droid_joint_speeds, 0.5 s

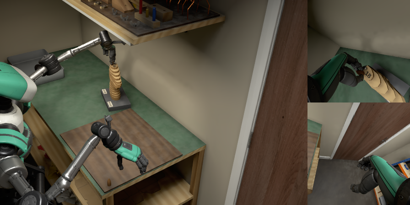R joints 81 69 -40 106 -114 96 -142, 523 -362 278, 1 0 -100, 98 -21 1, 61, tips 15 9 124, 21 85 126, 4 85 125, -12 86 122, -28 88 109. L joints 106 53 -71 60 43 -102 66, 596 533 272, 0 1 -100, -30 -95 -1, 10, tips 14 -32 124, 24 -56 125, 6 -58 125, -10 -43 56, -22 -42 51. Torso joints 224. Base. Camera 318 -1337 1248, 23 80 -56, 97 -26 3

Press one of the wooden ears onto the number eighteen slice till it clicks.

[0.00, 0.00, 0.00, 0.00, 0.00, 0.00, 0.00, 0.35, 0.000, 0.000, 0.000, 0.000, 0.000, 0.000, 0.000, 0.000, 0.000, 0.000, 0.000, 0.000, 0.000, 0.000, 0.000, 0.00, 0.00, 0.00, -0.01, 0.00, 0.00, -0.01, 0.84, -0.003, 0.018, 0.004, 0.003, -0.014, 0.003, 0.000, -0.016, 0.006, 0.000, 0.000, 0.000, 0.000, 0.000, 0.000, 0.000, 0.000, 0.000, 0.000]
